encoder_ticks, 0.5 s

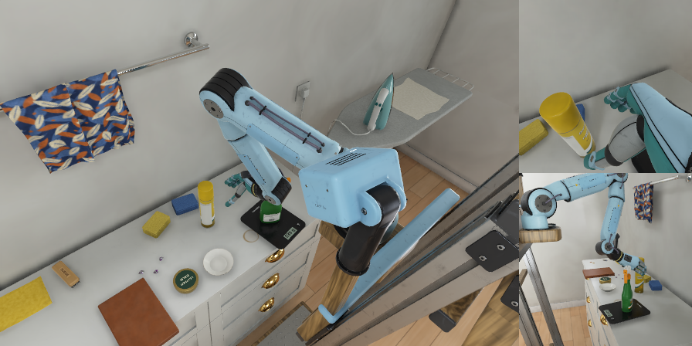R joints -23 67 -17 140 0 -79 77, 644 10 182, 42 54 -72, 79 -61 0, 87, tips 15 -4 124, 21 98 125, 4 98 125, -12 98 122, -28 98 105. Torso joints 873. Camera -37 527 1137, 51 -50 -70, -65 -76 6
1791,2807,1856,3639,2047,1151,2921,87,15,-4,124,21,98,125,4,98,125,-12,98,122,-28,98,105,873

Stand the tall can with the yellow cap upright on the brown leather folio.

1748,2826,1926,3566,2217,1234,2916,78,15,1,124,21,96,126,4,95,125,-13,97,122,-27,96,107,873
